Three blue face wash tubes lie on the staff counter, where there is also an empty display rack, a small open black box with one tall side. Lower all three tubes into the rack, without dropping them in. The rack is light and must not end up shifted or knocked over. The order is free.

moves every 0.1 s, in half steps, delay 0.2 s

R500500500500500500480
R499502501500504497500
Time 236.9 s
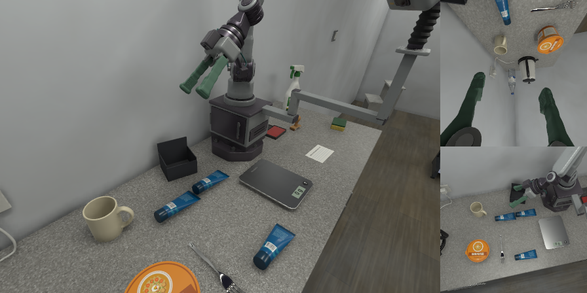C533 R487538372443568454544477413100

R499506504497510491500
R499510507494516486500
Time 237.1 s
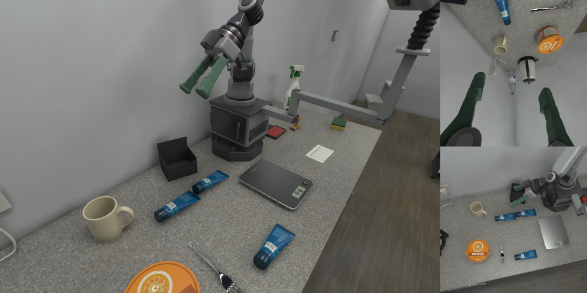C533 R487538372443568454543477413087

R500514508492522483500
R500518511492526480500
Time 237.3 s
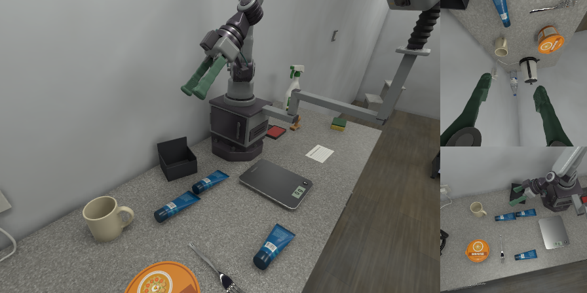C533 R487539372444570456536473411080

R498520513493528479500
R498518510493528479500
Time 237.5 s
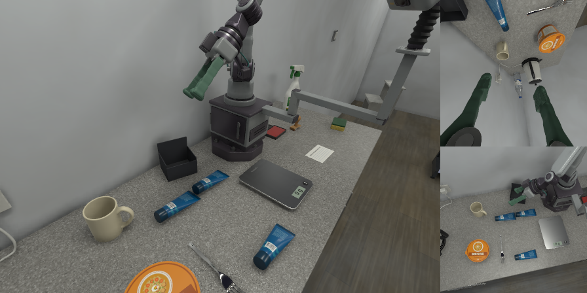C533 R486542374446574460522467408080

R498518510492528477500
R500518511492528477500
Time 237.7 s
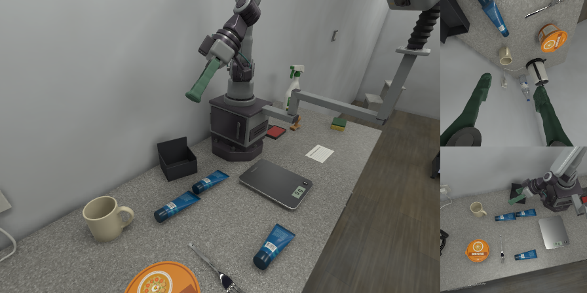C533 R486543375447576463513464408080

R501520513493530479500
R501520510493530479500
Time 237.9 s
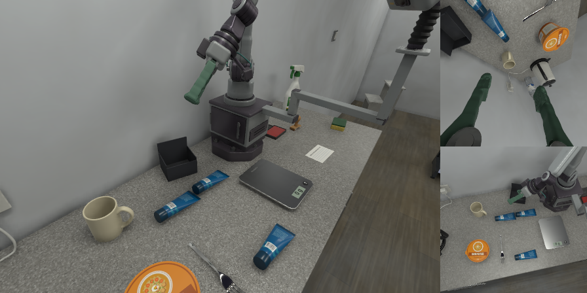C533 R486546376451580466496459409080

R501520510492528480500
R501520510492528480500
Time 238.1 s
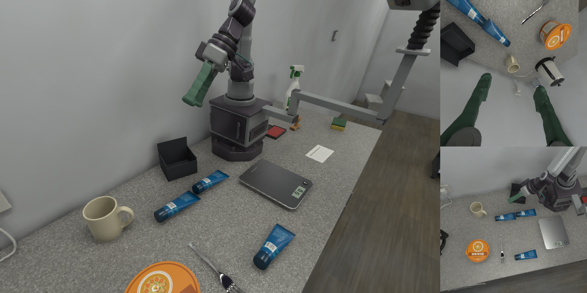C533 R486548377453583469485458410080

R503520511493528479500
R504520510493530479500
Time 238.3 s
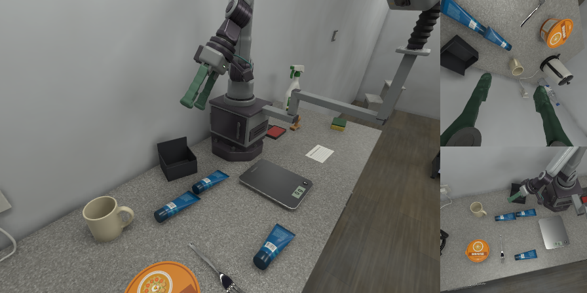C533 R487550378456585471473457414080

R503520509495530480500
R503522509495528480500
